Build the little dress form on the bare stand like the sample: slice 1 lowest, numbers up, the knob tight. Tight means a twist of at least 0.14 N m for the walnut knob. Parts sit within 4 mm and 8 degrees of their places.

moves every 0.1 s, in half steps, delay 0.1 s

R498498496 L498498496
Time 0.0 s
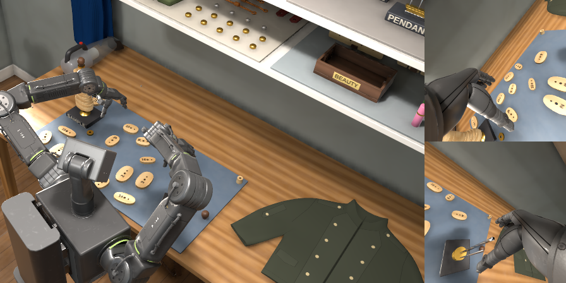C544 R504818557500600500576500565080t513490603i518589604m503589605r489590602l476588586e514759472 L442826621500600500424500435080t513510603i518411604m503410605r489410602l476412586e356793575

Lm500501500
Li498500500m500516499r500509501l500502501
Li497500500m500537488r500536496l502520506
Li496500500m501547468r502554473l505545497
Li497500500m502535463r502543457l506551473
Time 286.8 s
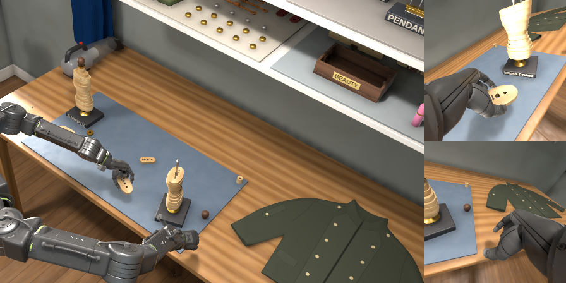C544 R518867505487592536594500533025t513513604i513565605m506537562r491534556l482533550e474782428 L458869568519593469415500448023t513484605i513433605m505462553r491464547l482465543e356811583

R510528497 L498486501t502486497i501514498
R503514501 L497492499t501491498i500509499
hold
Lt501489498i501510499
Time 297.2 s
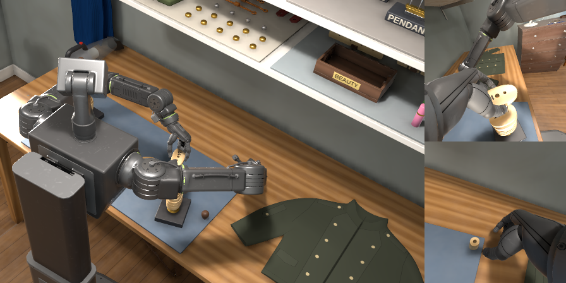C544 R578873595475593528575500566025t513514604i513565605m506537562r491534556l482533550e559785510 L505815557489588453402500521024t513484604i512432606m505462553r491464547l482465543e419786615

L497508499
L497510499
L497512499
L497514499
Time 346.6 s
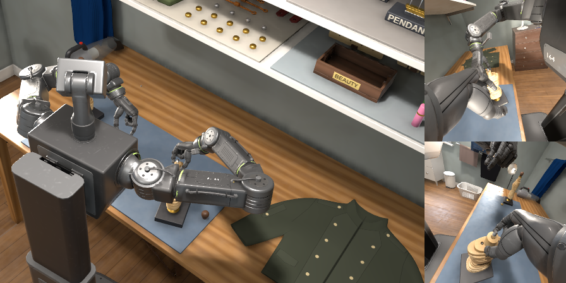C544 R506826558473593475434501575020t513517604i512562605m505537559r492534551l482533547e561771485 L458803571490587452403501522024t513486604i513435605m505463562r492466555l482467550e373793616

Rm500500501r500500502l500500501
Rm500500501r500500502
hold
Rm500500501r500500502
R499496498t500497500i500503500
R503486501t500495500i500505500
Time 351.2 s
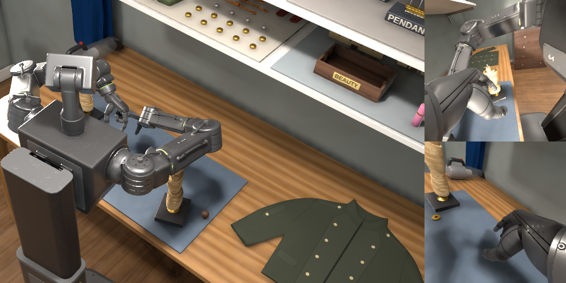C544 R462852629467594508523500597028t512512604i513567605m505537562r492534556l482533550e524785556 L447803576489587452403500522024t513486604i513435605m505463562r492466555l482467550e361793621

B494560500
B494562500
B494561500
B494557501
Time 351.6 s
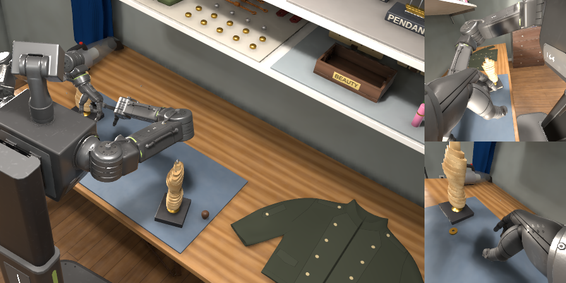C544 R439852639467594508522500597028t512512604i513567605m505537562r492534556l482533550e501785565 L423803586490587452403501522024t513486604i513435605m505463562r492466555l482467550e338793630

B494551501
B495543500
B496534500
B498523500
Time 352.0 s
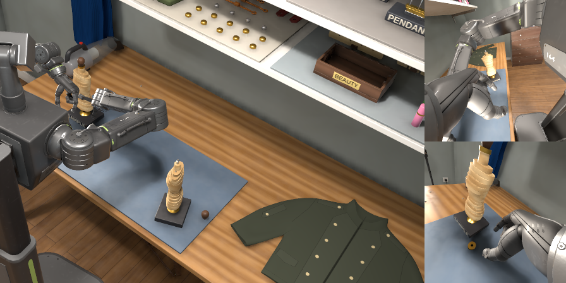C544 R418852648467594507522500597028t512512604i513567605m505537562r492534556l482533550e481785573 L402803594490587452402501522024t513486604i513435605m505463562r492466555l482467550e318793638

B499511500
hold
hold
hold
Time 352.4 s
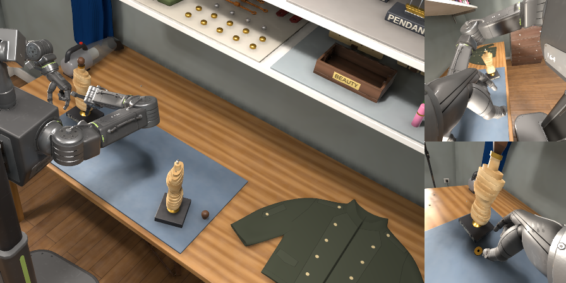C544 R412852650467594507522500597028t512512604i513567605m505537562r492534556l482533550e475785576 L397803596490587452402501522024t513486604i513435605m505463562r492466555l482467550e313793641

hold
hold
hold
hold
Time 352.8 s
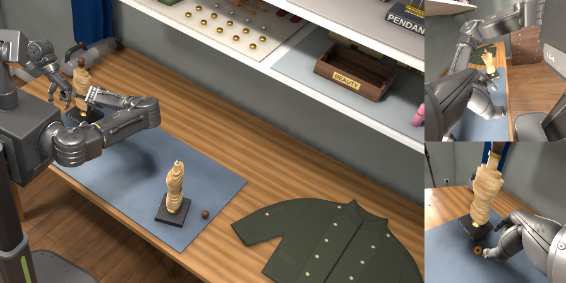C544 R413852650467594508522500597028t512512604i513567605m505537562r492534556l482533550e475785576 L397803596490587452402501522024t513486604i513435605m505463562r492466555l482467550e312793641

hold
R500506496500504500500
R497514495500510500500
R492526493501520497500
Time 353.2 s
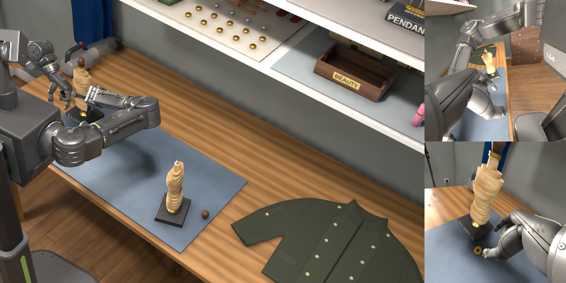C544 R413853650467594508523500597028t512512604i513567605m505537562r492534556l482533550e475785576 L397803596490587452402501522024t513486604i513435605m505463562r492466555l482467550e312793641

R490536490500528496500
R487546489499538494500
R487552489497544495500
R486554487497550495500e452550520
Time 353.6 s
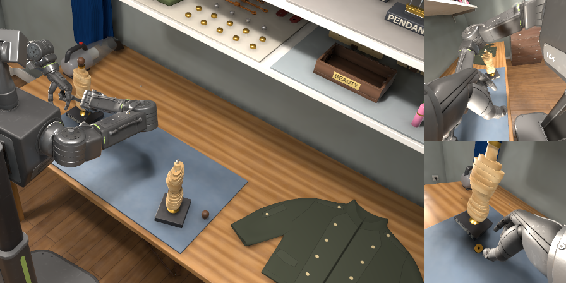C544 R412858649470595511535500594028t512512604i513567605m505537562r492534556l482533550e473791577 L397803596490587452403501522024t513486604i513435605m505463562r492466555l482467550e312793641

R488554486497550495500
R489554488498550492500
R491554491498548492500
R495552496497542495500
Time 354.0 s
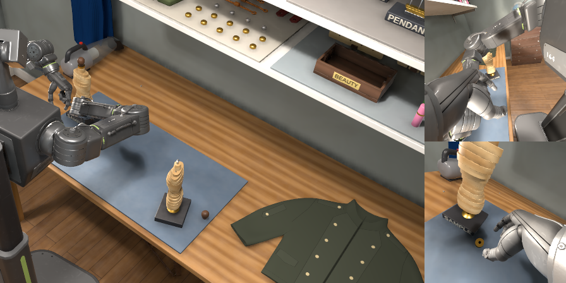C544 R410866648476596516558501581028t512512604i513567605m505537562r492534556l482533550e465799580 L397803596490587452403501522024t513486604i513435605m505463562r492466555l482467550e312793641

R500550500498534496500
R505542502498522496500
R509534504499512498500
R506522503e488508502
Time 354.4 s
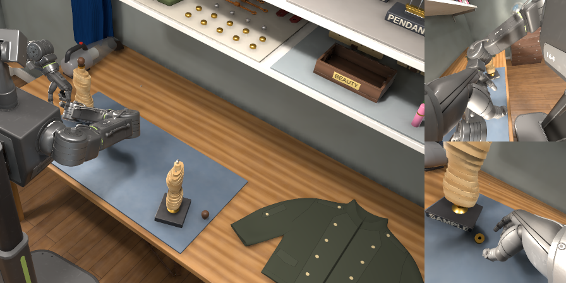C544 R410874648482596519573500568028t512512604i513567605m505537562r492534556l482533550e458806581 L397803596490587452403501522024t513486604i513435605m505463562r492466555l482467550e312793641

R505512502
hold
hold
hold
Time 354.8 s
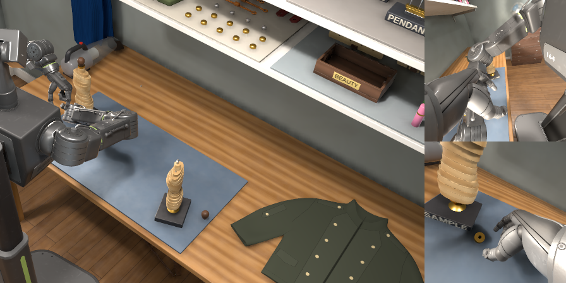C544 R410877648483597519574500567028t512512604i513567605m505537562r492534556l482533550e456807581 L397803596490587452403501522024t513486604i513435605m505463562r492466555l482467550e312793641

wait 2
R501506506
R500518516
R497536529
R495548537
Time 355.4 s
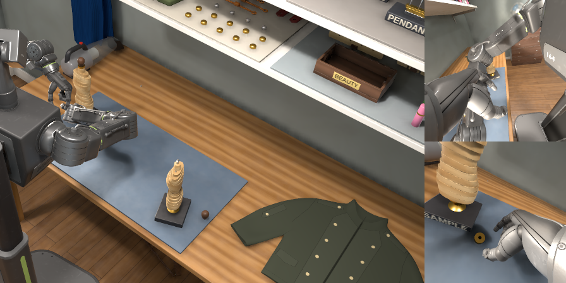C544 R411878649483597519574500567028t512512604i513567605m505537562r492534556l482533550e456807581 L397803596490587452402501522024t513486604i513435605m505463562r492466555l482467550e312793641

R498556533502502499500
R496554523e455544493
R499544510e468542488
R501534502e478538485
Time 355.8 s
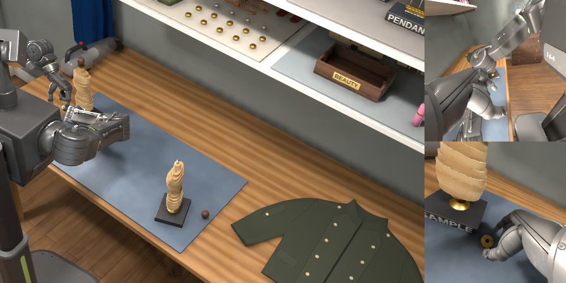C544 R410886655483597519575500566028t512512604i513567605m505537562r492534556l482533550e448812582 L397803596490587452403501522024t513486604i513435605m505463562r492466555l482467550e312793641

hold
R501510497
R501504497500500500500
Rt500503500i500497500
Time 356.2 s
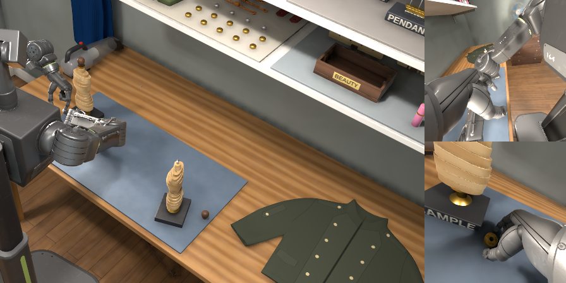C544 R410890656483597520575500566027t513512604i513567605m505537562r492534556l482533550e446816580 L397803596490587452403501522024t513486604i513435605m505463562r492466555l482467550e312793641

Rt500509500i500491500
Rt500504500i500495500
Rt501507499i501493499m500500499r500500499
R501504497t500514498i501488498m500500497r500500497l500500498
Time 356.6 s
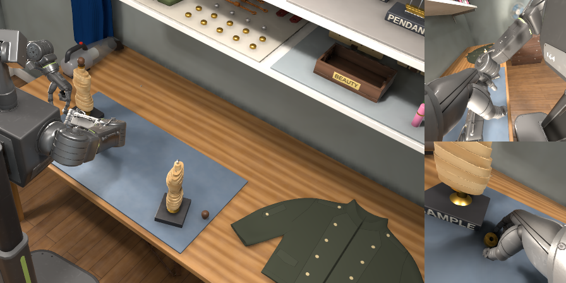C544 R410890655483597519575500566025t513513605i512565606m505537562r492534556l482533550e446816580 L397803596490587452402501522024t513486604i513435605m505463562r492466555l482467550e312793641

Rt501516497i501486497l501500498
Rt501516498i501490498m500500497
Rt501514497i501492498m500500497r500500498l501501498
Rt501514498r500500498
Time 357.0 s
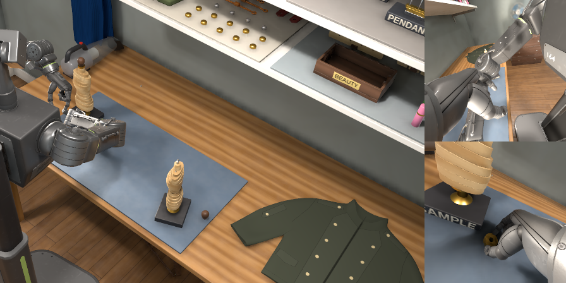C544 R410890655483597519575500566015t513518604i513555604m505537559r492534553l483533548e446816580 L397803596490587452402501522024t513486604i513435605m505463562r492466555l482467550e312793641

Ri501492498m500500497r500500498l500500498
Rt501515497r500500498l500500498
Ri501491498m500500498r500500498
Rm500500498r500500498l500500498
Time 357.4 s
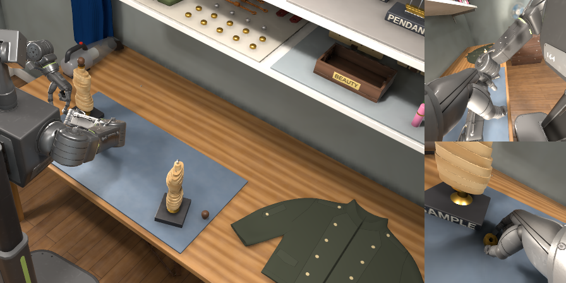C544 R410890655483597519575500566015t513518604i514555604m505537556r492534551l482533545e446816580 L397803596490587452403501522024t513486604i513435605m505463562r492466555l482467550e312793641

R504500498t501515497r499500498l500501498
R504488498e505502497
R505470497502498499500t501516497m500501499r500501499e519496497
R514442488502492499500t501512498i501491498r500501499l500501499
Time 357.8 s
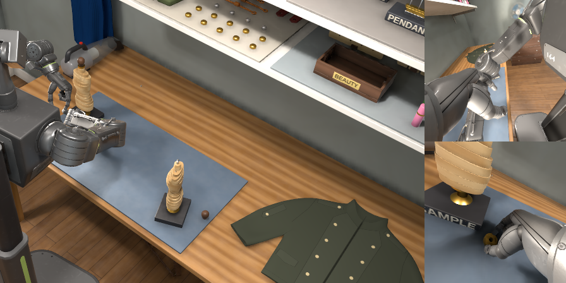C544 R410890655483597519575500566014t513520604i513556605m505537554r492534548l482534543e446816580 L397803596490587452402501522024t513486604i513435605m505463562r492466555l482467550e312793641

R527416474502484499500t500506499i500494499r500501499l500501500
R545398457500472500500t500505499m500500501r500501500
R559390445500460500500t500506499i501492498l500500501e630430463
R567390438498452501500t500508498i501490497e635428447
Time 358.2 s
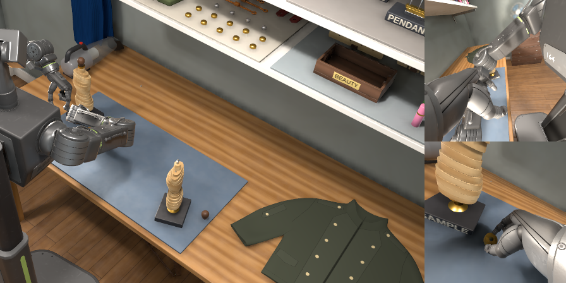C544 R413880653482597519570499571014t513520605i513557605m505538553r492535547l482535543e456813578 L397803596490587452402501522024t513486604i513435605m505463562r492466555l482467550e312793641

R568394437498448501500t500510498m500500499
R567400438498448501500t501512497i502489497r500501499l500500499
R565404439498446501500t501514497i502488497
R563408440498446501500
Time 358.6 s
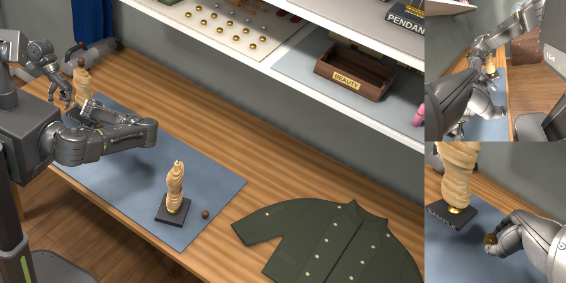C544 R423864644478597513550499587014t513520605i513556605m505538553r492536548l482535543e476802569 L397803596490587452402501522024t513486604i513435605m505463562r492466555l482467550e312793641

R563410440498446501500t501513497e582414421
R561412441498446501500t501511497i501492498e572410419
R561414441498446501500t499492502i498509503m500499510r500498509l501498508e562408418
R553426451501454502500e546422429
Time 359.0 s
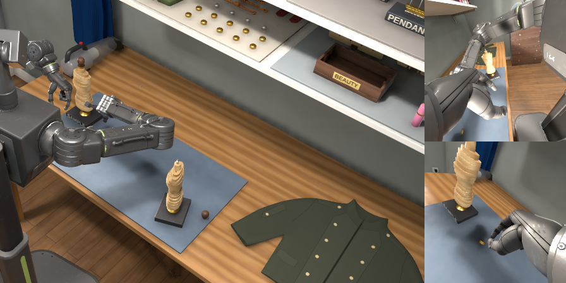C544 R433850635476597506524500597000t514533602i514545602m505537553r492536547l481535542e490789557 L397803596490587452402501522024t513486604i513435605m505463562r492466555l482467550e312793641

R535450467501468502500
Rm500500502r500500502
Rm500500501
R501496497498498501500
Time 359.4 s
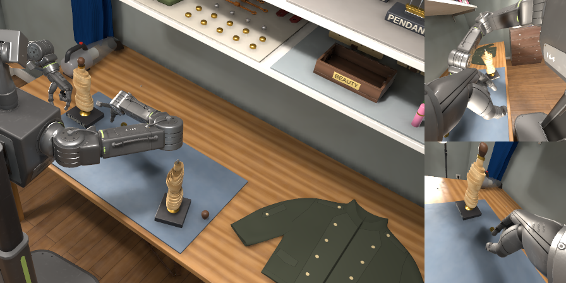C544 R439841628474597502504499600009t512524604i513555605m505536562r492534556l482533550e496780548 L397803596490587452402501522024t513486604i513435605m505463562r492466555l482467550e312793641

hold
hold
hold
hold
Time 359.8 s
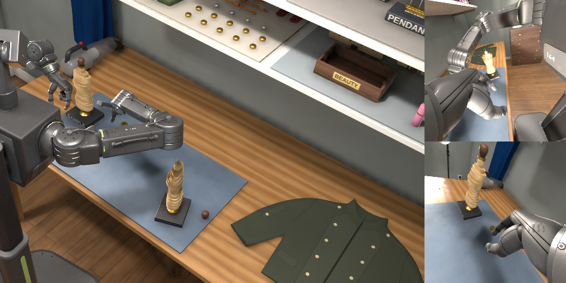C544 R439841628474597501503500600010t513523604i513555605m505536563r492534556l482533550e496779548 L397803596490587452403501522024t513486604i513435605m505463562r492466555l482467550e312793641

R504490495500496500500t500499500i500501500 L504504511500496500500t500502500i500498500
R511482492501492497500t500493500i500507500 L510508526502492499500
R522468486501484497500t500488500i500512500 L520516553502484499500
R531458481502478495500 L527524574504478500500
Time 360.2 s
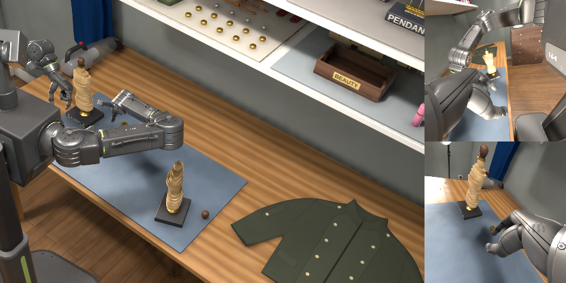C544 R440840628474597500501500600012t512521604i513557605m505536563r492534556l482533550e496778547 L398804598491587452402501521026t513488604i513434605m505463562r492466555l482467550e312794641

R538448477501468493500 L535532597506468499500
R544440476501462490500 L541536612507460501500
R546438475501458490500 L544538622509454500500
R547436474501456490500 L545538624510452501500
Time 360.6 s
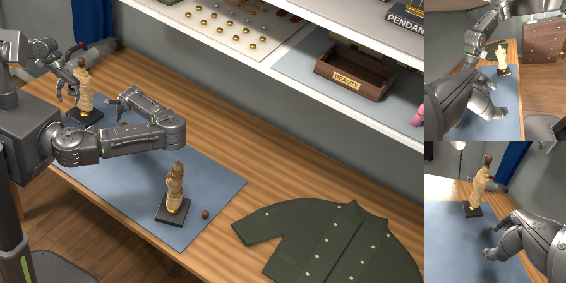C544 R445833625478598497487500599027t512511604i512567605m505536563r492534556l482533550e498772542 L403808611497588453400501507027t513488604i513433605m505463562r492466555l482467550e311795640

R545438473501456490500 L543536620512450500500
R543440474504458491500 L542534618512450500500
R538444474503464494500 L538530616510448501500e515494506
R536450478503470494500 L535530611510448501500e522496506
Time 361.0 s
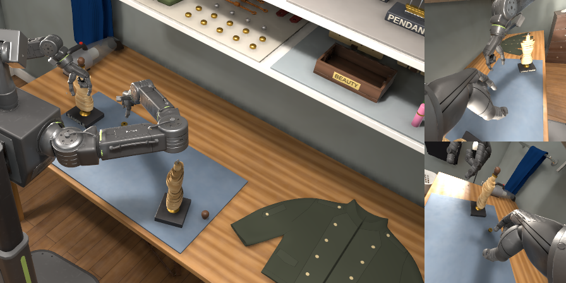C544 R453824621485599494465500594028t512511604i512567605m505536563r492534556l482533550e499769535 L411814630508590458402500481027t513488604i513433605m505463562r492466555l482467550e313796640

R529460482502476495500 L530538597511448503500
R522468486501482497500 L526550581511448503500
L526572563509448504500
L529588553509448504500
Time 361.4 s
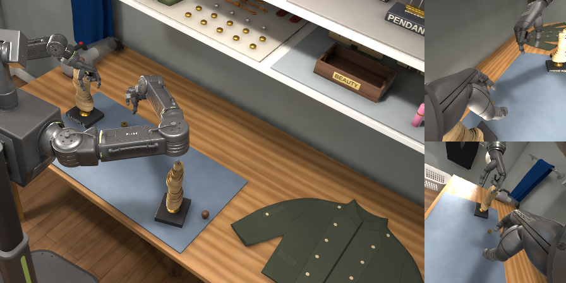C544 R458817618488599494452500588028t512511604i512567605m505536563r492534556l482533550e500768531 L417820646517592465410499456027t513488604i513433605m505463562r492466555l482467550e315796641

L532600546509450504500
L535606543509450504500
L536612542509450504500
L539616542507448505500
